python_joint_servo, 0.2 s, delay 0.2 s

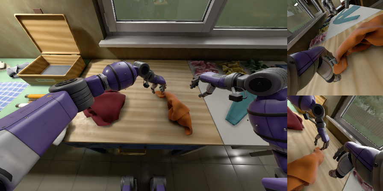R joints 32 43 8 124 58 -77 -5, 471 -263 932, 15 8 -98, 87 46 17, 40, tips 15 19 124, 21 74 126, 4 74 125, -12 75 122. L joints 91 10 -80 62 83 -47 -29, 569 -94 811, 1 -3 -100, -31 95 -3, 37, tips 15 -21 124, 21 -73 125, 4 -73 125, -13 -74 121. Torso joints 420. Base. Head 0 53. Camera 165 0 1293, 61 0 -79, 0 -100 0
right.servo_j([0.558, 0.757, 0.131, 2.166, 1.006, -1.338, -0.093])
right.gripper.move(0.040)
right.move_thumb(0.015, 0.019, 0.124)
right.move_index(0.021, 0.074, 0.126)
right.move_middle(0.004, 0.074, 0.125)
right.move_ring(-0.012, 0.075, 0.122)
left.servo_j([1.592, 0.182, -1.395, 1.088, 1.446, -0.822, -0.502])
left.gripper.move(0.037)
left.move_thumb(0.015, -0.021, 0.124)
left.move_index(0.021, -0.073, 0.125)
left.move_middle(0.004, -0.073, 0.125)
left.move_ring(-0.013, -0.074, 0.121)
torso.move(0.420)
base.move(0.000, 0.000, 0.000)
head.move(0.000, 0.919)

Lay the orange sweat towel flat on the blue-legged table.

right.move_middle(0.004, 0.074, 0.126)
right.move_ring(-0.012, 0.075, 0.121)
left.servo_j([1.561, 0.173, -1.396, 1.061, 1.440, -0.798, -0.530])
left.move_middle(0.004, -0.072, 0.125)
